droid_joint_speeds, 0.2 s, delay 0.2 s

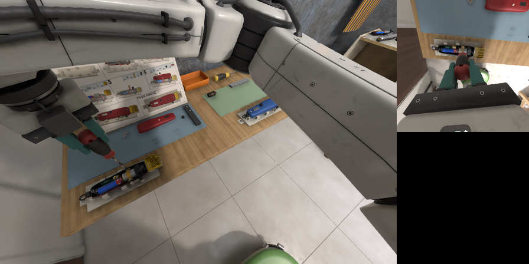R joints 13 91 -77 112 96 -101 -97, 747 290 1058, 1 1 -100, 30 -95 0, 31. Torso joints 393. Base. Head -28 54. Camera 506 161 1304, 51 -27 -81, -47 -88 0

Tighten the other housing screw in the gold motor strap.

[0.01, 0.07, -0.07, 0.00, 0.03, 0.09, 2.16, 0.77, 0.000, 0.000, 0.000, 0.00, 0.00, 0.00]
